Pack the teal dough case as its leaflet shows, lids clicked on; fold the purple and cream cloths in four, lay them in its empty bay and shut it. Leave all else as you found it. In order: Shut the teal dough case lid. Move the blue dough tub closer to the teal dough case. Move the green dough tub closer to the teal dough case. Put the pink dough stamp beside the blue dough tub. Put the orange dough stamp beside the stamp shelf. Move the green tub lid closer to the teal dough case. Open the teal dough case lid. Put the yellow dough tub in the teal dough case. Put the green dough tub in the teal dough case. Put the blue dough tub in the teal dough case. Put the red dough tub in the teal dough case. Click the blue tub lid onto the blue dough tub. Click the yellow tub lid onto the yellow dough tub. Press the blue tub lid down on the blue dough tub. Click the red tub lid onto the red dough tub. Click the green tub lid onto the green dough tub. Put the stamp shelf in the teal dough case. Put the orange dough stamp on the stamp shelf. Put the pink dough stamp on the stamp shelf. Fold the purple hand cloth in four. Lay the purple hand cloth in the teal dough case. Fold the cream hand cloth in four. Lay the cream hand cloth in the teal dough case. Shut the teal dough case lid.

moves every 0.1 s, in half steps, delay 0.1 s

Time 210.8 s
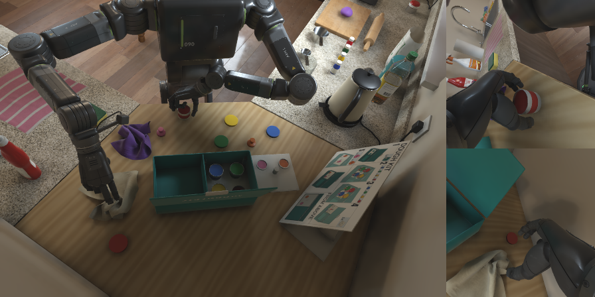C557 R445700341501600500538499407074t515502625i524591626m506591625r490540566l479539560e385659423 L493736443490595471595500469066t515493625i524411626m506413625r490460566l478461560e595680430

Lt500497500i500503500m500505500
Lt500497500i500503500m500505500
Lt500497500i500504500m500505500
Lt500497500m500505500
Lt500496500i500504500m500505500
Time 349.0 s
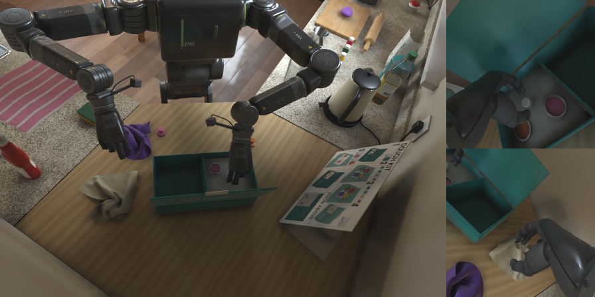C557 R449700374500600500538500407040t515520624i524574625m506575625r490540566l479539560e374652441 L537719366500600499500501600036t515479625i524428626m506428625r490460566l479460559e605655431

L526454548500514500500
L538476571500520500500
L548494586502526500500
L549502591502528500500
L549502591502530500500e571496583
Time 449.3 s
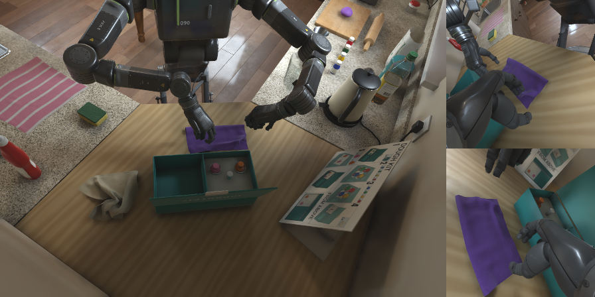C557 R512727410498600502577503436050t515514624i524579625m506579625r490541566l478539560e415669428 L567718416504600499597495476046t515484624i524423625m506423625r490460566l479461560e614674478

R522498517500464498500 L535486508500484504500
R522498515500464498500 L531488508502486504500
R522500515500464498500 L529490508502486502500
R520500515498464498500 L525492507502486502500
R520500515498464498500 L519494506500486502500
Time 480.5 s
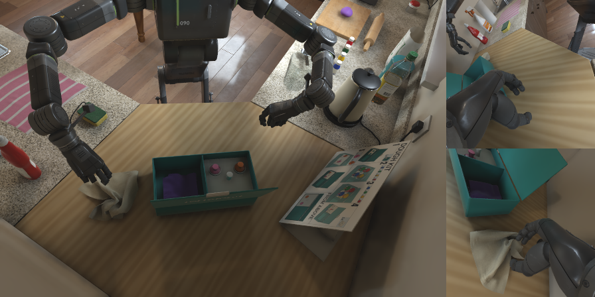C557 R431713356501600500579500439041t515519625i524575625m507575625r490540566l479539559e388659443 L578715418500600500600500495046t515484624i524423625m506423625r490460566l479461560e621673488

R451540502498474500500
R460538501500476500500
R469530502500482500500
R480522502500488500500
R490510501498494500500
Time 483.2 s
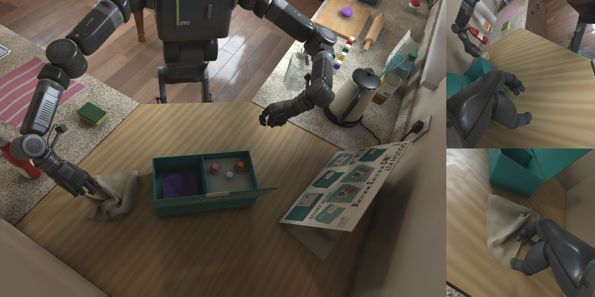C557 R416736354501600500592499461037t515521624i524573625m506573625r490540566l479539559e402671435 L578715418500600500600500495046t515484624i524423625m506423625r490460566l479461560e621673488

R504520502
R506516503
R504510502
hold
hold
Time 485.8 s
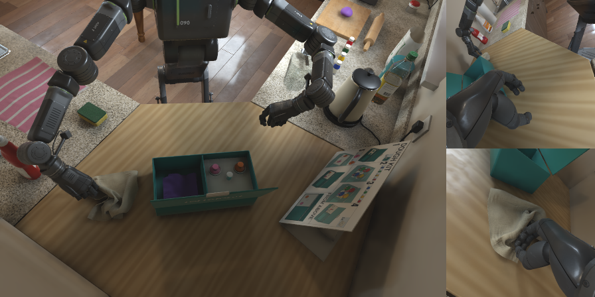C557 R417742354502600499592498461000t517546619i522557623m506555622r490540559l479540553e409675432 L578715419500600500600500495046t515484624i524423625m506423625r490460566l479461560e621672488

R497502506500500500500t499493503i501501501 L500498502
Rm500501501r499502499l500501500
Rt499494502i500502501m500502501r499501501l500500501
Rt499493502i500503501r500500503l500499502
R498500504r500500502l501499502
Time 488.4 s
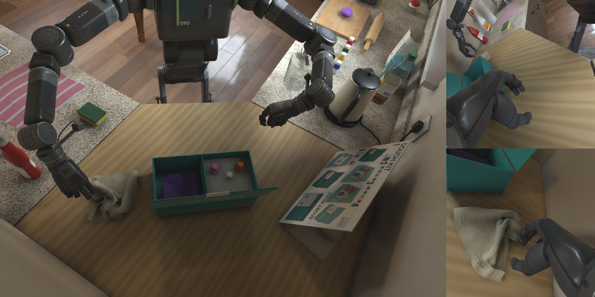C557 R419727349500600500571500430035t515522624i524572625m506572625r490540566l479539560e392665440 L578715418500600500600500495046t515484624i524423625m506423625r490460566l479461560e621673488

R486508518498494498500t500502500i500498500m500498500
R484510518498492498500t500506499i499497499m500497499l500500499
R485514520498490498500t500501500i500498500m500498500l500499500
R486516518498490498500t500504500i500498500m500498500
R486518518498490498500t501510497i500494499m500495498r500500497l500500498
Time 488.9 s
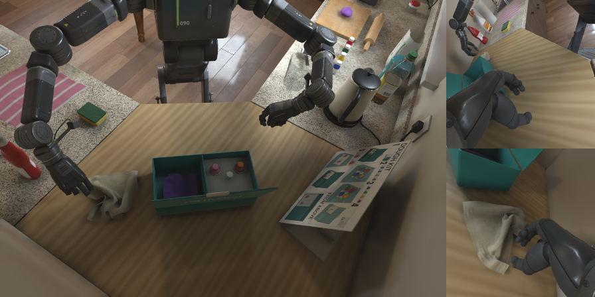C557 R416729353501600499575499434029t515526624i523570625m506569625r490540566l478539559e390666442 L578715419500600500600500495046t515484624i524423625m506423625r490460566l479461560e621673488

R488520515500490500500t500499500i500501500m500499500r500500501l501500500
R492520513500490500500t500506499i499497499m500496499r500500499l501500499
R497522510t499495502i500501501m500501501r500500502l500500501
R497522508t500504500i500497500m500498500r500500499l500501500
R499522506t500496501i501501501m500502501r500500501l500500501
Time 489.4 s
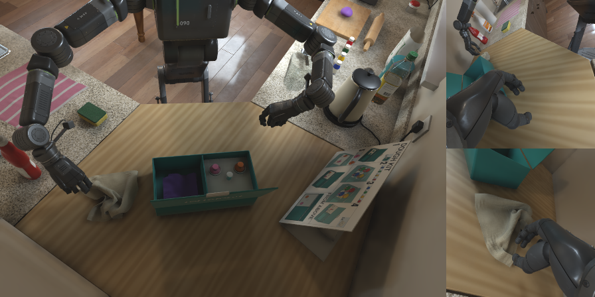C557 R413735356502600499580498440020t515531623i523566625m506565624r490540565l479539559e389669443 L578715418500600500600500495046t515484624i524423625m506423625r490460566l479461560e621673488

R497520506
R500516504
R500512504t500498500
hold
hold
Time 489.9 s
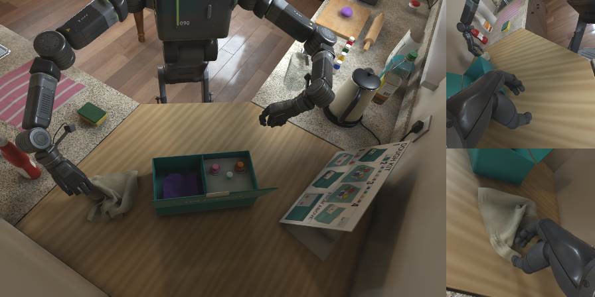C557 R413740357502600499580498440025t515527624i524567626m506567625r490540566l479539560e390672443 L578715418500600500600500495046t515484624i524423625m506423625r490460566l479461560e621673488

hold
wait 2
R500500502498500498500
R500504502
R500506502498500498500
R502506500
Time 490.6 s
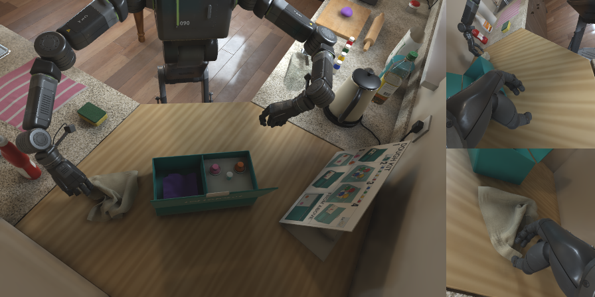C557 R413741356503600498580497440026t515526624i524567626m506567625r490540566l479539560e390673444 L578715418500600500600500495046t515484624i524423625m506423625r490460566l479461560e621673488

R502506502498500498500
R502504502
R500504504
hold
hold
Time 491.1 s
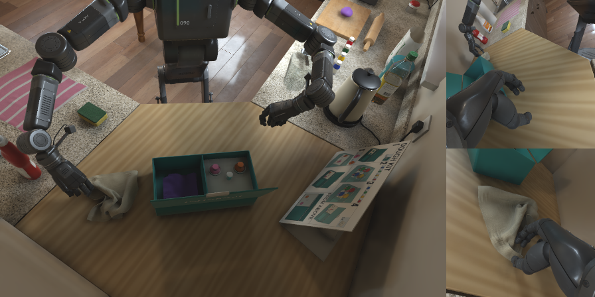C557 R413741356504600497580495440026t515527624i524567626m506567625r490540566l479539560e391674443 L578715419500600500600500495046t515484624i524423625m506423625r490460566l479461560e621673488

Rt501503500i499497500m500498500
R498504504498500498500t501511497i499493498m500494498r500500498l500501498
Rt502521494i498488497m500490496r500500497l501500497
R497502506t503525491i498487496m499488495r500500497l501500497
R497498506m499491497r500500497l501500497
R497496506498500498500t501512495i499492497m500494498r500500497
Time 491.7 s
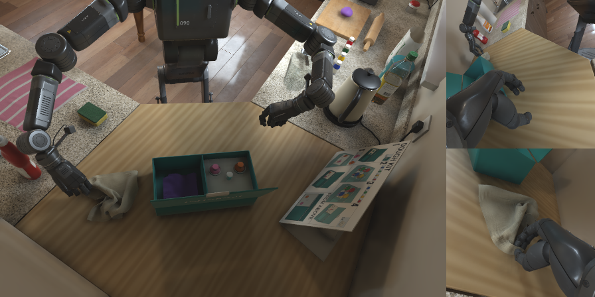C557 R412742356505600497580494440000t516544619i522557623m506557622r490540563l479539557e390674444 L578715418500600500600500495046t515484624i524423625m506423625r490460566l479461560e621673488

R497498506m500494498r500500497l500500498
R497498506t501511496m500495499r500500497l500500498
Rt501508497i500492498m500496499l500500498
Rt500504500i500494499m500498500r500501497l500501498
Rt500500501i500496500m500499501l500501498
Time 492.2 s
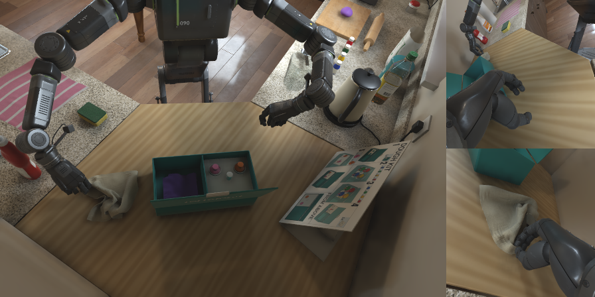C557 R412742357506600496580493440000t516545620i523557624m506556622r490540559l479539554e389674445 L578715419500600500600500495046t515484624i524423625m506423625r490460566l479461560e621673488

Rt499498502i500497500m500500501
Rt499497502i500498500r499501499l500501499
Rt499497501r499502500l500501500
Rt499497501m500500501r500501501l500500501
hold
Rt500496502i500501501m500501501r500500502l500500503
Rt499499502i500497501m500497501r500498508l501498507
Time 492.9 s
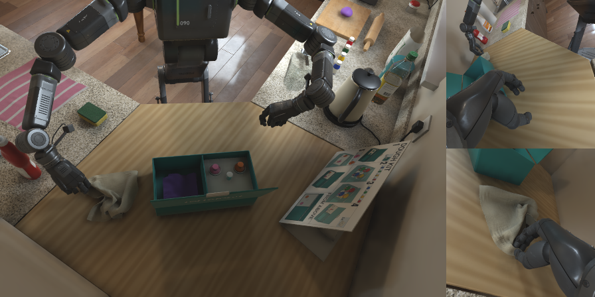C557 R412742357506600496580493440000t516541622i523555625m506556625r490542558l478541553e389674445 L578715419500600500600500495046t515484624i524423625m506423625r490460566l479461560e621673488

hold
R500500502t499501501i500495500m500496500
Rt500503501i500493499m500494500
Rt500504500i500493498
Rt500502500m500493499
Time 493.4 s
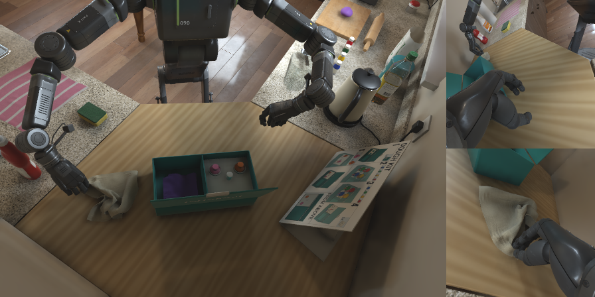C557 R412741357506600496580493440000t515541625i525553626m506553627r490540566l479539559e389674445 L578715419500600500600500495046t515484624i524423625m506423625r490460566l479461560e621673488

R498504504t501512496i497492497m499493496l500500499
Rt502523490i495488495m499488492r500500497l500500498
Rt503531485i494484493m498484490l501500497
Rr500500497
Rr500500497l501501497
Rt503530486r500500497
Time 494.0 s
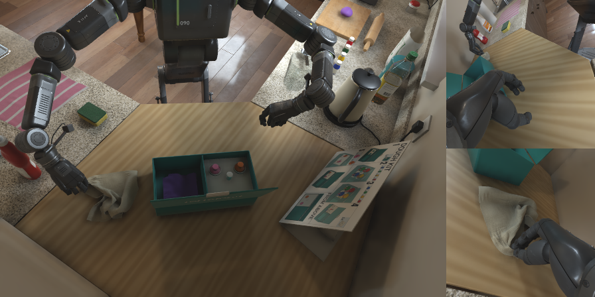C557 R411741357506600496580493440000t516542625i526549625m508552626r490540563l479539557e389674445 L578715419500600500600500495046t515484624i524423625m506423625r490460566l479461560e621673488

Rr500500497l500500498
Rr500500497l500500498
R500502504l500500498
Rr500501498l500501498
hold
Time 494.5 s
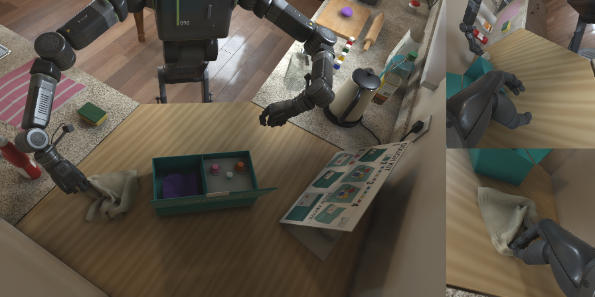C557 R411741357506600496580493440000t516542625i527549625m508552626r491540558l479540552e389674445 L578715419500600500600500495046t515484624i524423625m506423625r490460566l479461560e621673488

Rr499501499l500501499
Rr499501499l500501499
hold
R500498502r500502499l500501499e502494498
R502494502e500490498
R502488502
R502482504500500502500
R502476504
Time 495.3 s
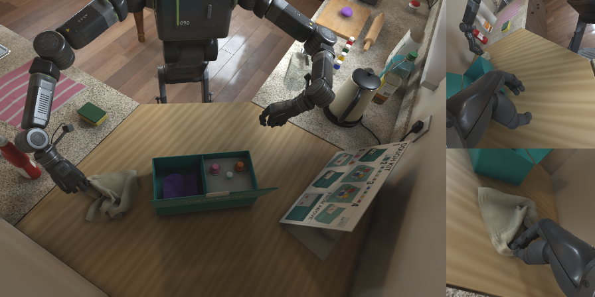C557 R412741357506600496580493440000t516542625i527549625m508552627r490543556l478542551e389673445 L578715418500600500600500495046t515484624i524423625m506423625r490460566l479461560e621673488

R503474504502500502500
R506474503
R506474503502498502500
R505474505502498502500
R507474505502498504500
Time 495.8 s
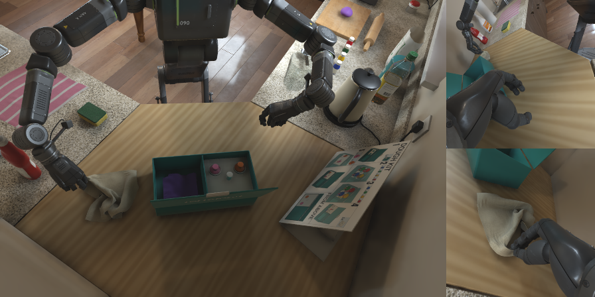C557 R412736357504600497580495440000t516542625i527549625m508552627r490543556l478542551e387670445 L578715419500600500600500495046t515484624i524423625m506423625r490460566l479461560e621673488

R509474507502498504500
R511474507
R511474507502498502500
R511476509502498502500
R511478509502498502500
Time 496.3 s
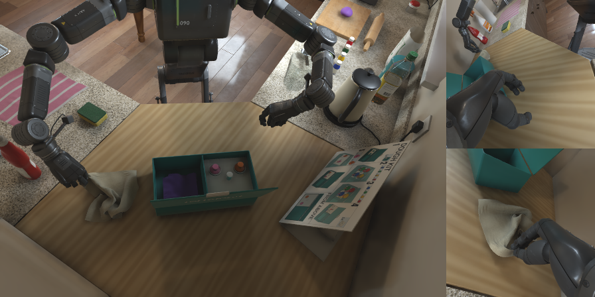C557 R414730358502600498581498442000t516542625i527549625m508552627r490543556l478542551e386667446 L578715419500600500600500495046t515484624i524423625m506423625r490460566l479461560e621673488

R509480509502498502500
R509484507
R507490505
hold
R502494502
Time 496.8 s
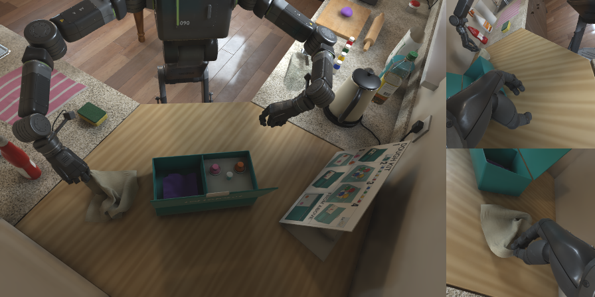C557 R416727360500600500582500443000t516542625i527549625m508552627r490543556l478542551e385665447 L578715419500600500600500495046t515484624i524423625m506423625r490460566l479461560e621673488

hold
hold
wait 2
R502492502
R504486502
R508476503
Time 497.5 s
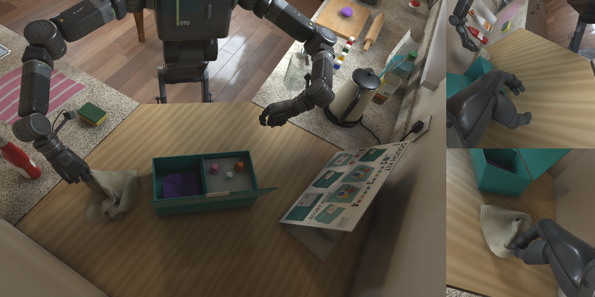C557 R416726360500600500582500443000t516542625i527549625m508552627r490543556l478542551e385665447 L578715418500600500600500495046t515484624i524423625m506423625r490460566l479461560e621673488

R511468505
R513460506
R511454507
R513452506500498500500e498476498
R513452508
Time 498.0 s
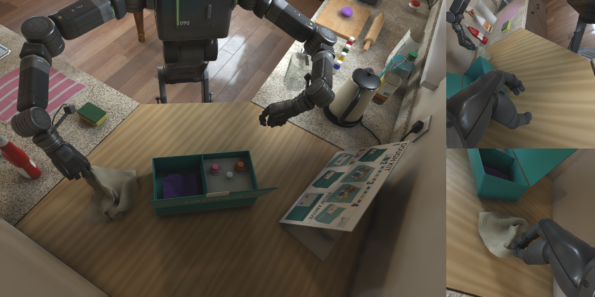C557 R418719360500600500582500443000t516542625i527549625m508552627r490543556l478542551e384662447 L578715418500600500600500495046t515484624i524423625m506423625r490460566l479461560e621673488

R513454508
R513454508
R513452508
R513452508
R511452509502500500500
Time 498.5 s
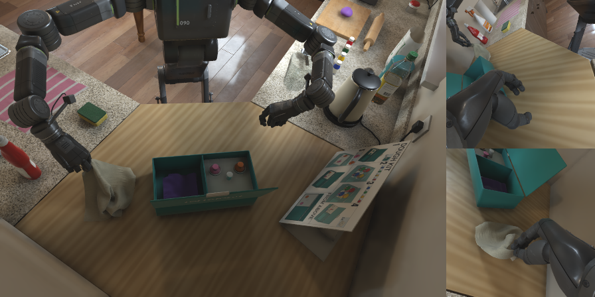C557 R421709361500600500582500443000t516542625i527549625m508552627r490543556l478542551e383657448 L578715418500600500600500495046t515484624i524423625m506423625r490460566l479461560e621672488

R511452509
R511452509
R513454510
R511452509
R511452509500498500500
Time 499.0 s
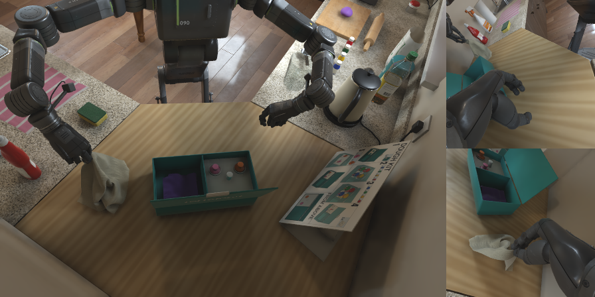C557 R424698363500600501582500443000t516542625i527549625m508552627r490543556l478542551e382654448 L578715418500600500600500495046t515484624i524423625m506423625r490460566l479461560e621673488

R511450511500496500500
R511452511e502476500
R510450513e500480502
R508450513500498500500e502480498
R508450513500496500500
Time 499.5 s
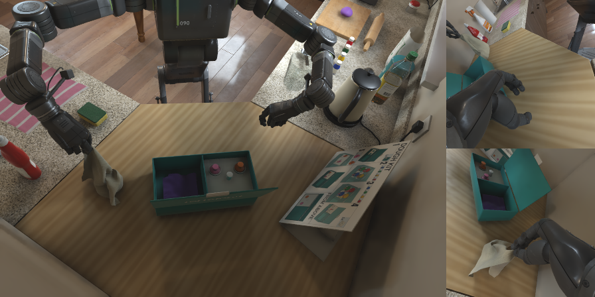C557 R426687365500600500583500445000t516542625i527549625m508552627r490543556l478542551e382650449 L578715418500600500600500495046t515484624i524423625m506423625r490460566l479461560e621673488

R508452513
R510452515500498500500
R510452517500498500500
R510454517500496500500
R508454517
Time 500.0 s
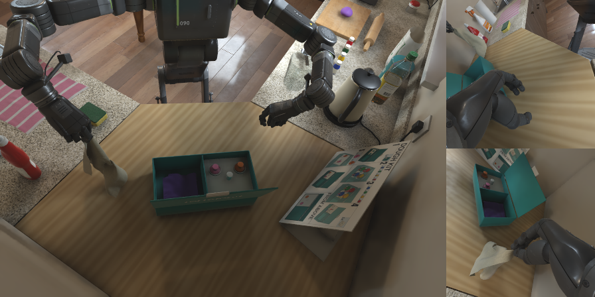C557 R428677368500600500585500447000t516542625i527549625m508552627r490543556l478542551e382646449 L578715418500600500600500495046t515484624i524423625m506423625r490460566l479461560e621673488

R510458517500496500500
R510458519
R511460522500496500500
R513460524500496500500
R513462526500494500500
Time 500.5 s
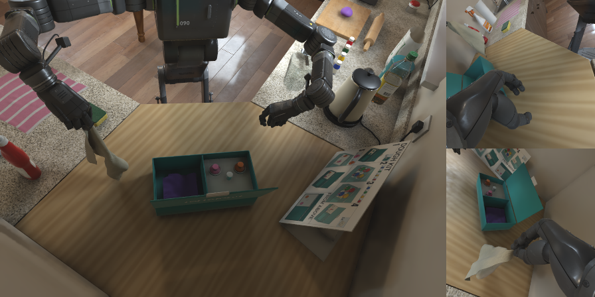C557 R430667372500600500586500449000t516542625i527549625m508552627r490543556l478542551e382644449 L578715418500600500600500495046t515484624i524423625m506423625r490460566l479461560e621673488

R513462530500494500500
R512462534500494500500
R514460538500494500500e492484513
R513464540500494500500
R515466540500494500500
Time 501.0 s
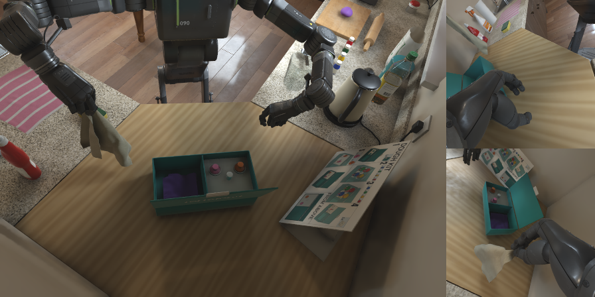C557 R433658378500600500588500453000t516542625i527549625m508552627r490543556l478542551e381641451 L578715418500600500600500495046t515484624i524423625m506423625r490460566l479461560e621673488

R515472540502494500500
R518476538500494500500
R519484539500492500500
R521488539500492500500
R524492537500492500500
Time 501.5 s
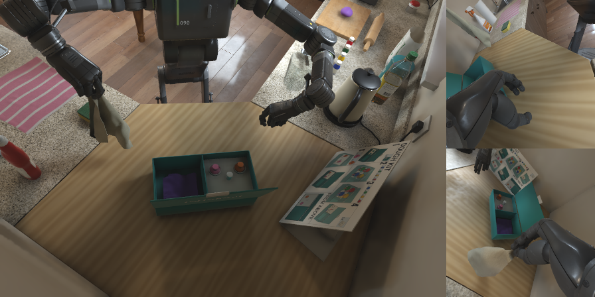C557 R437653387500600500591500458000t516542625i527549625m508552627r490543556l478542551e379639454 L578715418500600500600500495046t515484624i524423625m506423625r490460566l479461560e621673488

R526494537500492500500
R529494540500492500500
R531494540500492500500
R533494540500492500500
R533496540500490500500
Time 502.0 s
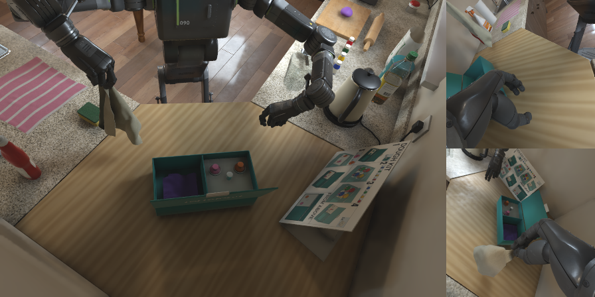C557 R443651395500600500593500464000t516542625i527549625m508552627r490543556l478542551e378640455 L578715419500600500600500495046t515484624i524423625m506423625r490460566l479461560e621673488

R536496539502490500500t503530486
R538496535502492498500
R541496531500492498500e504488498
R539498529500492500500e507490495
R539496527500492500500
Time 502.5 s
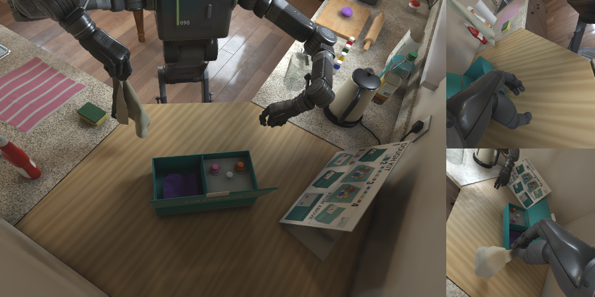C557 R451651403500600501596500471000t516543625i527549625m508552627r490543556l478542551e379639455 L578715418500600500600500495046t515484624i524423625m506423625r490460566l479461560e620673488

R540498521500492500500
R542498517500492500500
R542498515500494500500
R542498515500494500500
R542498515500494500500
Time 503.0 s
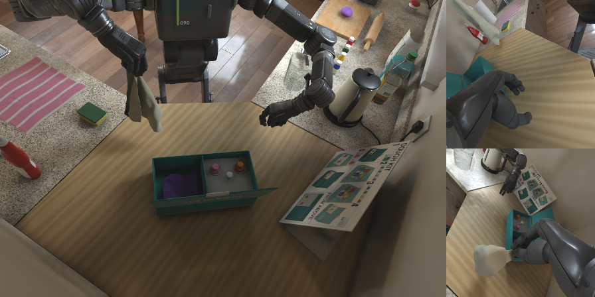C557 R461651408500600501597501477000t516543625i527549625m508552627r490543556l478542551e382637451 L578715418500600500600500495046t515484624i524423625m506423625r490460566l479461560e620673488

R543498513500494500500
R541498513500494498500
R527498509
hold
hold
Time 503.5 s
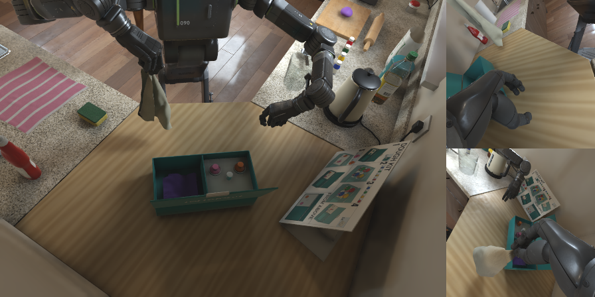C557 R470651410500600501598500481000t516543625i527549625m508552627r490543556l478542551e386636447 L578715419500600500600500495046t515484624i524423625m506423625r490460566l479461560e621673488

hold
hold
R500498502
hold
hold
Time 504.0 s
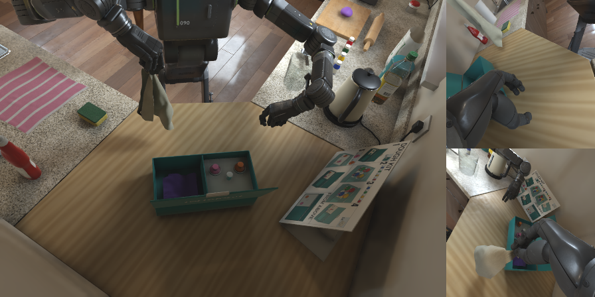C557 R470651411500600501598500481000t516543625i527549625m508552627r490543556l478542551e386636447 L578715419500600500600500495046t515484624i524423625m506423625r490460566l479461560e621673488

hold
R517498506498498500500e509490495
R533498510498496502500
R547498512500494502500
R547498512500494500500
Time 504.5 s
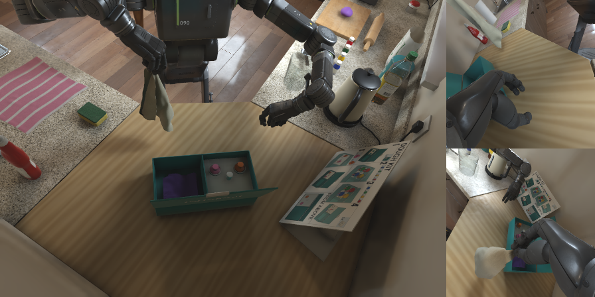C557 R473651411500600500598500482000t516543625i527549625m508552627r490543556l478542551e388635446 L578715419500600500600500495046t515484624i524423625m506423625r490460566l479461560e621673488

R545498510500494498500
R537498509
R529498508500496500500
R519498506
R509498505
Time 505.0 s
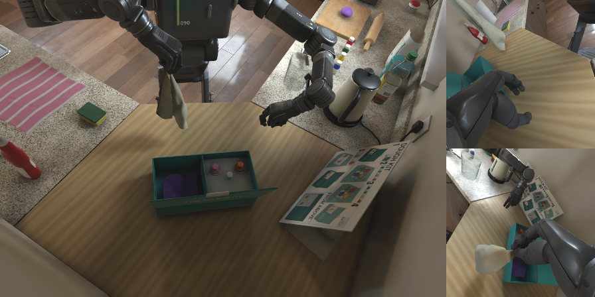C557 R483651413500600500599500486000t516543625i527548625m508552627r490543556l478542551e394633442 L578715418500600500600500495046t515484624i524423625m506423625r490460566l479461560e621673488

hold
R500498502
hold
hold
hold
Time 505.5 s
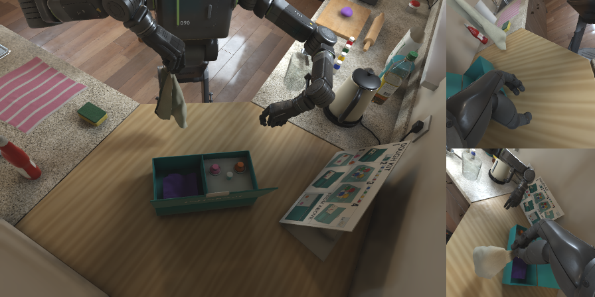C557 R485651413500600500599500487000t516543625i527548625m508552627r490543556l478542551e395633441 L578715419500600500600500495046t515484624i524423625m506423625r490460566l479461560e621673488

hold
R498498502
hold
hold
hold
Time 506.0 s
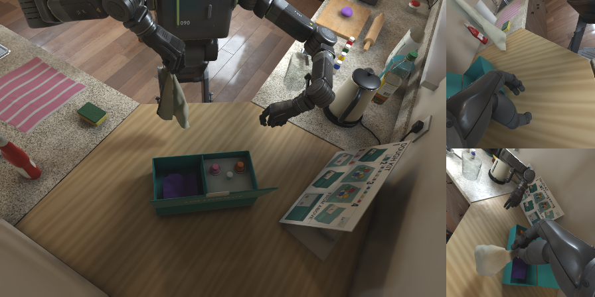C557 R485651413500600500599500487000t516543625i527548625m508552627r490543556l478542551e395633441 L578715419500600500600500495046t515484624i524423625m506423625r490460566l479461560e621673488

R498498504
hold
hold
hold
hold
